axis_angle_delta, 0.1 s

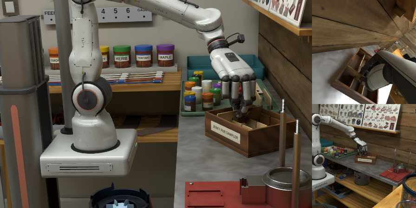R 541 -136 80, 0 -3 -100, 51 -86 2, 0, tips 21 57 175, 33 76 177, 8 76 177, -14 58 87, -30 57 79. Base. Camera 410 -1591 509, -8 96 -26, 100 7 -4

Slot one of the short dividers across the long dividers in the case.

position: 0.0 0.0 -1.3; rotation: 0.44 0.85 0.30 0.1; thumb: 0.4 3.0 -1.3; index: -0.3 -1.5 -0.7; middle: -0.1 -1.5 -0.8; ring: 0.0 0.1 -0.4; little: 0.0 0.1 -0.3
base: 0.0 0.0 0.0
